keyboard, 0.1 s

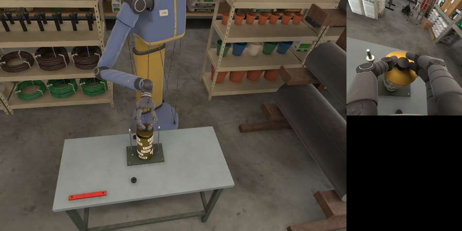R -89 1056 887, 2 52 -85, -95 -24 -17, 22, tips 0 -27 177, 15 13 177, -15 21 179. Base. Camera 1345, 5 73 68, 100 -8 0

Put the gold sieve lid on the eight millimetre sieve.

> a1 f3 s2 x15
